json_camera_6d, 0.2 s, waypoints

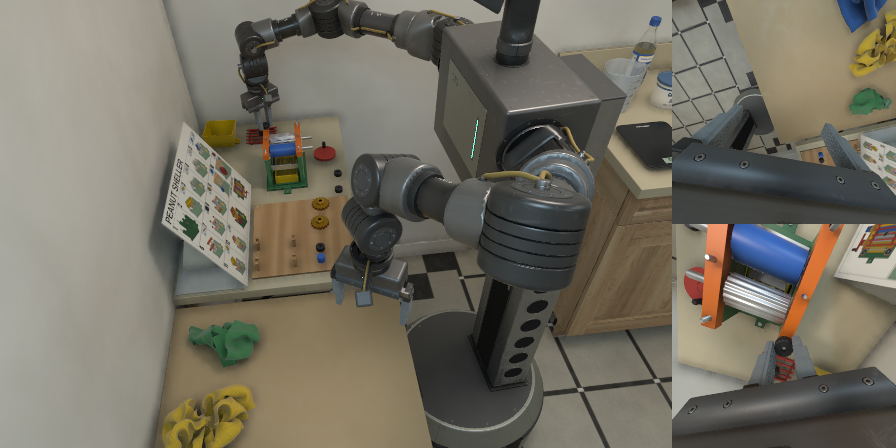R -229 -321 1648, 6 71 70, -77 48 -42, 24. L 63 146 909, 5 71 70, -92 -25 32, 110. Base. Camera 1059, -6 -71 -70
{"right": {"position": [-0.229, -0.321, 1.648], "rotation": [0.633, 0.518, -0.575, -0.772, 0.476, -0.420], "gripper": 0.024}, "left": {"position": [0.063, 0.146, 0.909], "rotation": [-0.399, 0.658, -0.639, -0.916, -0.248, 0.316], "gripper": 0.110}, "base": [0.000, 0.000, 0.000]}

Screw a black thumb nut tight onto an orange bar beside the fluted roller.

{"right": {"position": [-0.229, -0.322, 1.647], "rotation": [0.800, 0.388, -0.457, -0.597, 0.587, -0.547], "gripper": 0.032}, "left": {"position": [0.062, 0.146, 0.909], "rotation": [-0.408, 0.658, -0.633, -0.911, -0.252, 0.326], "gripper": 0.110}, "base": [0.000, 0.000, -0.001]}
